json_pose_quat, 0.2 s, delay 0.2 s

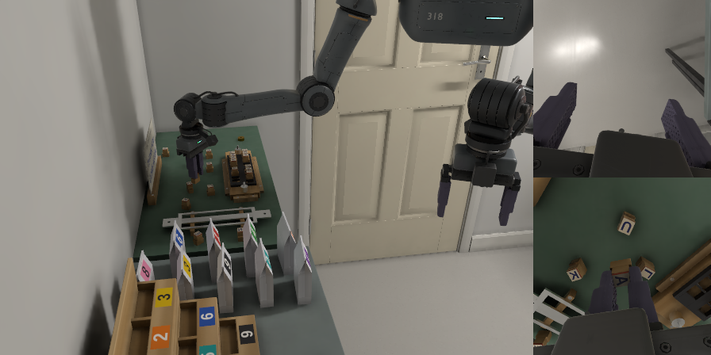R 214 -700 89, 0 -1 -100, -97 23 0, 17. L 565 29 291, 0 0 -100, 0 -100 0, 94. Base. Camera 1365 -96 773, -83 -27 -48, -30 95 -2
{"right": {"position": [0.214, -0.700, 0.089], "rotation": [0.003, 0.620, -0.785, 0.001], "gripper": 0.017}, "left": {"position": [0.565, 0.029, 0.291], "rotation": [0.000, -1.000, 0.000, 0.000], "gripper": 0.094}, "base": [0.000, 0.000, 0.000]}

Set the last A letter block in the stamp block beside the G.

{"right": {"position": [0.152, -0.662, 0.099], "rotation": [0.000, 0.880, -0.475, 0.002], "gripper": 0.009}}
